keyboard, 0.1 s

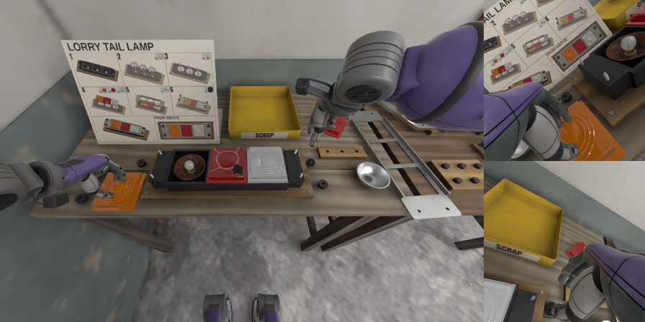R 188 329 318, -3 99 -13, 32 13 94, 34, tips 14 22 125, 24 71 125, 6 71 125, -10 40 66. L -343 413 217, 0 100 1, -11 1 -99, 33, tips 15 -21 124, 24 -69 126, 6 -69 125, -10 -42 56. Base. Head 0 54. Camera 436, 0 81 58, 100 0 0

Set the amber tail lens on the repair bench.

R> a22 f1 s3 q4 L> f1 x15
